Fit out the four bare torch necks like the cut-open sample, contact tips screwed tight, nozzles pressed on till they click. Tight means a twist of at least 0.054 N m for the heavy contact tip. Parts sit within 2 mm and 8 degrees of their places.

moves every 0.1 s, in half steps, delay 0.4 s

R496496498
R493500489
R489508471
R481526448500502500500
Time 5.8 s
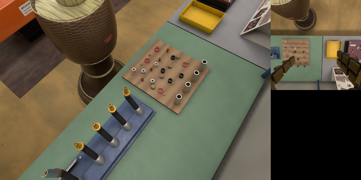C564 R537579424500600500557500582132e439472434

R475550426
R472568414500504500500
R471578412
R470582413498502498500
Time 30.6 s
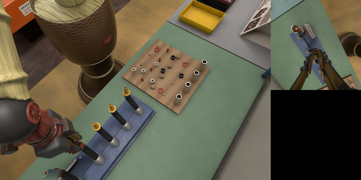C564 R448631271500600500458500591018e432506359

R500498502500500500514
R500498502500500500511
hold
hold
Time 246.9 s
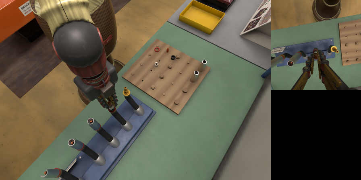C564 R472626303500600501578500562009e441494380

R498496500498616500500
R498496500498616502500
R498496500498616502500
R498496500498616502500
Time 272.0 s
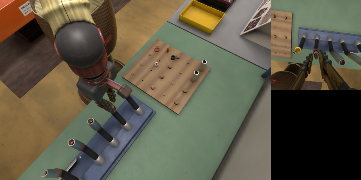C564 R472627303500600500452500412021e441494380

R501494506
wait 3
R498476504
R505454506498496500500
R530446519498478498500
R562458538500458500514
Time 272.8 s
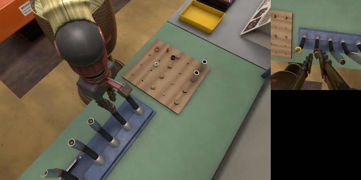C564 R472626303500600500452500412021e441493381

R591482552500442500500
R606504556500432500500
R608518560500426500500
R606524560500422500500
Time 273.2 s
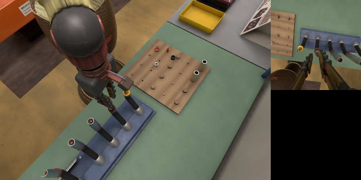C564 R476619306500600499462500408021e442490386

R604528560500418500500
R604530560502414500500
R606532560502414498500
R604536558502414498500
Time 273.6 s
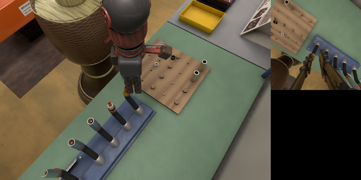C564 R496619316499600499504499400024e449490389

R602540559502416498500
R602544557500418498500
R600548555500424498500
R598552553502430498500
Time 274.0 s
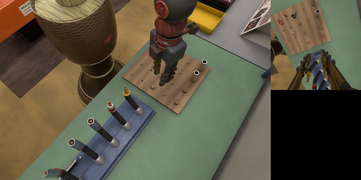C564 R518626328499600499561500421035e461495391

R589560548502436498500
R574564541500446498500
R547556528500468498500
R523542514
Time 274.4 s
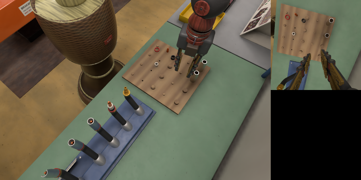C564 R540636340499600499595501469035e475502392

R504522502
hold
R498496498
R498496500
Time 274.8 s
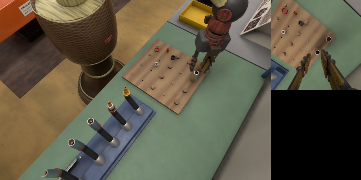C564 R557649349499600499600501506035e488512393

hold
hold
R498496496
R495496494
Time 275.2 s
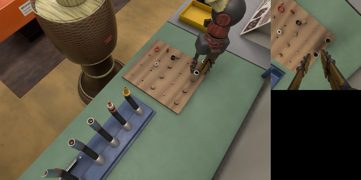C564 R557652349500600499600500506035e489514392

hold
hold
hold
R498516500
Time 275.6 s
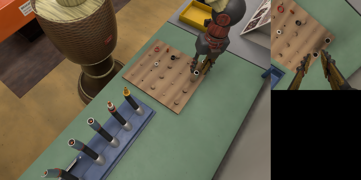C564 R558652349500600499600500506035e489514392

R496536500
R496552500
R498554500
R496546500
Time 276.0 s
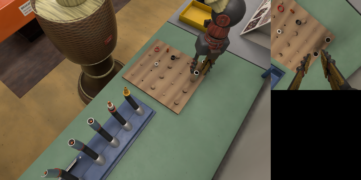C564 R558652349500600499600500506035e489515392

R494530501
R498510500
hold
R498496500
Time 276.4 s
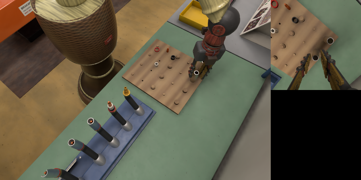C564 R558662349499600499600501506035e492520390

R496496498500500498477
hold
R498496500
hold
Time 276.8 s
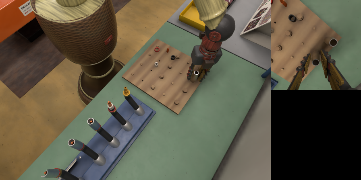C564 R557666349500600499600500506035e494523389

hold
hold
hold
hold
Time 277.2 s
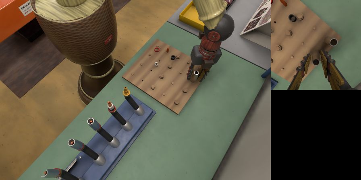C564 R557666349500600499600500506033e493523389

hold
hold
hold
hold
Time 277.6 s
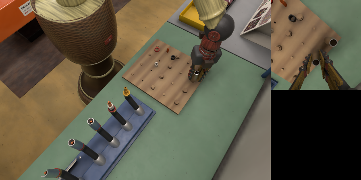C564 R557666349500600499600500506024e493523389

R496474498500480500500
R491450495500460500500
R470424485500448500500
R443410471500442502500
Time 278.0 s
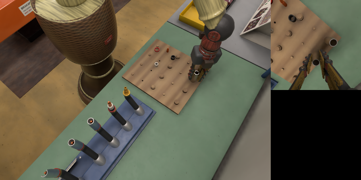C564 R557666349500600499600500506024e493523389

R424408459502438502500
R411416452502434502500
R405426449500428502500
R402432447500426502500
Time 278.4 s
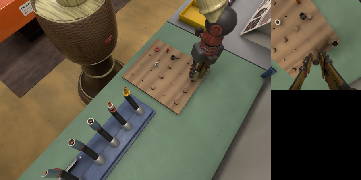C564 R555658348500600499595500530024e489517390

R398436445500424502500
R396438446500424502500
R394440446498424504500
R394442444498424504500
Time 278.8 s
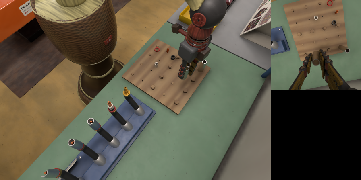C564 R538641338501600500570499571024e474504390

R394446444500426502500
R394448442500430502500
R392452442498434502500
R392456444498440502500
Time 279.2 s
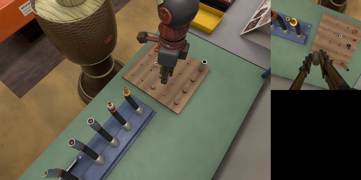C564 R517628326501600500522500598024e460495390

R394464446500446502500
R403472449500454502500
R426488461498472502500
R454502476
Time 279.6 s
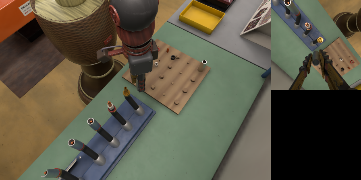C564 R492616312501600500466501594023e445489389

R479504492498498502500
hold
R498496502
hold
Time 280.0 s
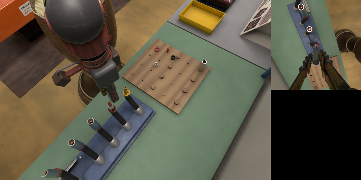C564 R475612303501600500442501582024e440489386

hold
hold
R501496506
hold
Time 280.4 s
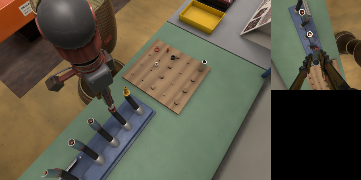C564 R472613302500600499441501581023e439489386

hold
R498496504
hold
hold
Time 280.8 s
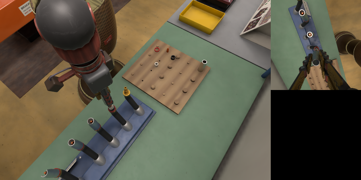C564 R472614302500600500441501581023e439489386

R498510504
R498526504
R498542504
R500544502
R500540504
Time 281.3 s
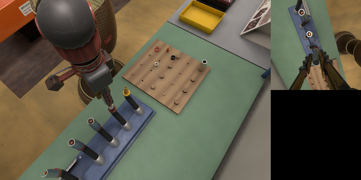C564 R472614302500600500441501581023e439489386

R500528504
R498512504
hold
hold
